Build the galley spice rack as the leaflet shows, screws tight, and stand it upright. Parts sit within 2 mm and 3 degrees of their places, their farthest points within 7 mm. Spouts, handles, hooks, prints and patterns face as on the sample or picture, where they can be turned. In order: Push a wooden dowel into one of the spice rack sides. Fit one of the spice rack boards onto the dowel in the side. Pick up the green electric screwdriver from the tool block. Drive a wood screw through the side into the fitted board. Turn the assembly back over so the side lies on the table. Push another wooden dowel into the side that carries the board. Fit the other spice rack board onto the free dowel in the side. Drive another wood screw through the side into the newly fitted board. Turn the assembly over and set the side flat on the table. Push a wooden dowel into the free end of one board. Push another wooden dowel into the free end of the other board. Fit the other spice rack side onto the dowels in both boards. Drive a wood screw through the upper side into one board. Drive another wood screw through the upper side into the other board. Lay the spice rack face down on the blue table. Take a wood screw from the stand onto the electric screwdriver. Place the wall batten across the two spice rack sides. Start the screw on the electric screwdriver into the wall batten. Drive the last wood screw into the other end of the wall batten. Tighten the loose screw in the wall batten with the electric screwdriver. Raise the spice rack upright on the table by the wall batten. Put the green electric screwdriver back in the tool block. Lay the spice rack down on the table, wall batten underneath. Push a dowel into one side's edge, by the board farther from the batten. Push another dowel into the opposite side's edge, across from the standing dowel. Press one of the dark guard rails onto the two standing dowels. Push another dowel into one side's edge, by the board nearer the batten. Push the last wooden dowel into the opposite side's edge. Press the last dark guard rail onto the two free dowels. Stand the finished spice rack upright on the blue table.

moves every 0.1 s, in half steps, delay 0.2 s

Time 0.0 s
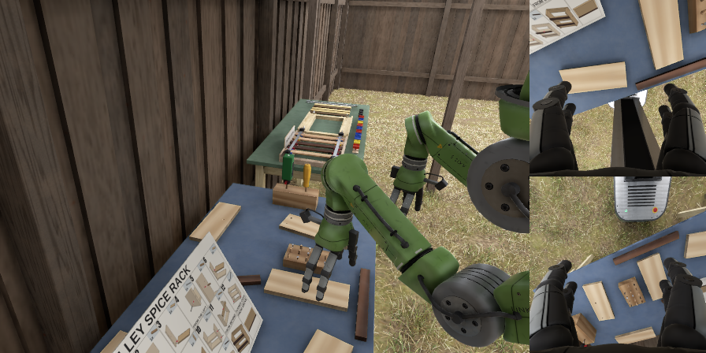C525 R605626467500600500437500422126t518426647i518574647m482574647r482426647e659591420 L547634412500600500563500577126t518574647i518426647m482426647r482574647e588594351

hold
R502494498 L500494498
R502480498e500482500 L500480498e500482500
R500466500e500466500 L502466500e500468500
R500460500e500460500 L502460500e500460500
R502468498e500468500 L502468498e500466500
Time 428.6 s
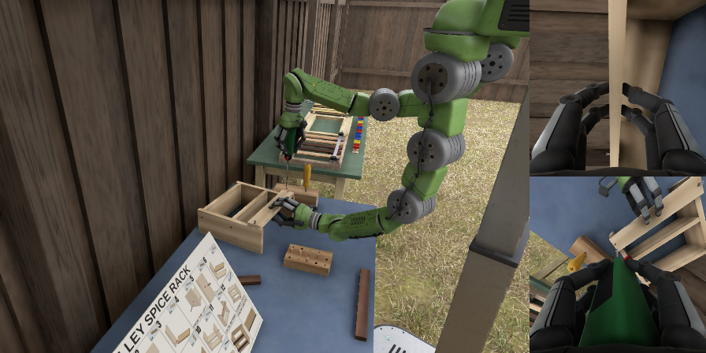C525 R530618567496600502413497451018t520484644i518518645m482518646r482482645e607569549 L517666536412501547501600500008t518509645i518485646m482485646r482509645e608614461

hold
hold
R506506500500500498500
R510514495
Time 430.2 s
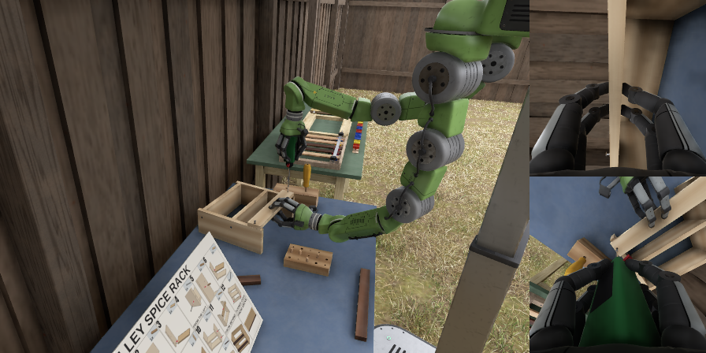C525 R531626566497600502413498451018t520484644i518518645m482518646r482482645e608572549 L517667536412500547500600500008t518509645i518485646m482485646r482509645e607614463

R504514500
R506516500
R506518502
hold
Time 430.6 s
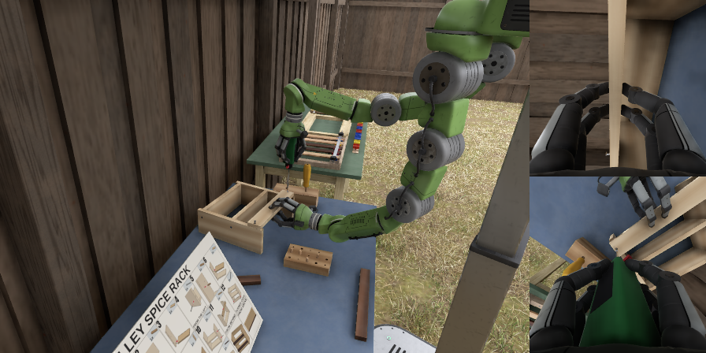C525 R531627566496600502413498451018t520484644i518518645m482518645r482482645e608573549 L517667536412500547500600500008t518509645i518485646m482485646r482509645e607613463

R506520500
R506522500
R506522500498502498500
R506524500i500459475
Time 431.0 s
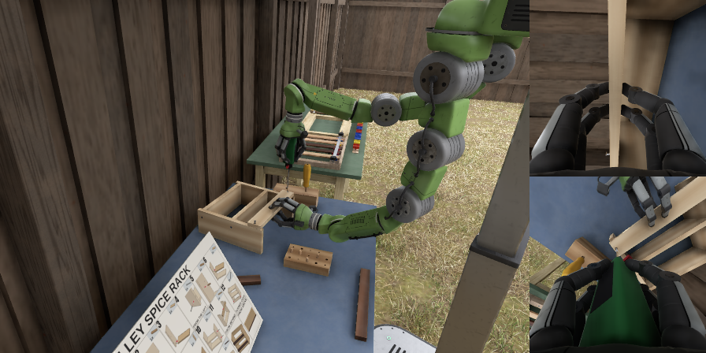C525 R531627566496600502413497451018t520484644i518518645m482518645r482482645e608573549 L517667536412500547500600500008t518509645i518485646m482485646r482509645e606613463

R506526502
hold
R508528501
R508530501
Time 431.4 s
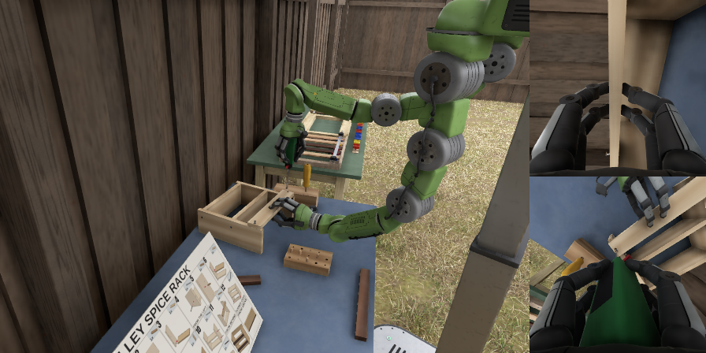C525 R530627566495600501412496452018t520484644i518518645m482518645r482482645e608573549 L517667536412500547500600500008t518509645i518485646m482485646r482509645e606613463

hold
hold
R506528502
R506520502
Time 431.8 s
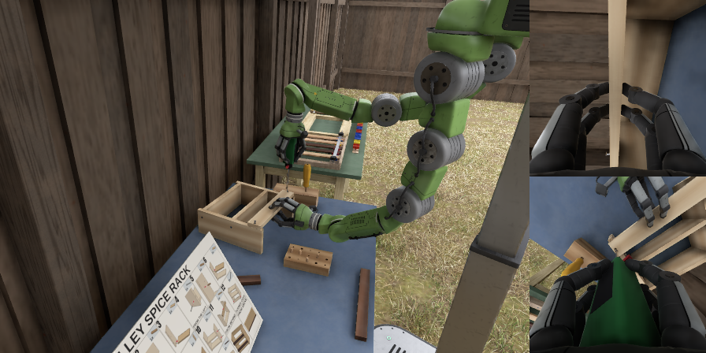C525 R531627566495600501413496452018t520484644i518518645m482518645r482482645e608573549 L517667536412500547500600500008t518509645i518485646m482485646r482509645e606613463

R506508502
R504500502
R504492502
R504492500
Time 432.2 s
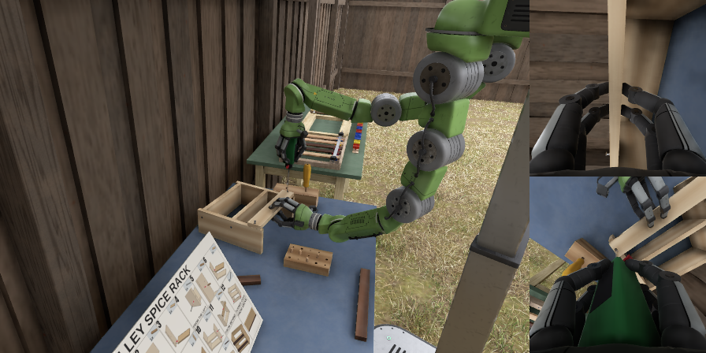C525 R531627566496600501412497452018t520484644i518518645m482518646r482482645e608573549 L517667536412500547500600500008t518509645i518485646m482485646r482509645e607614463

hold
R502502496
R500508494
R504506496
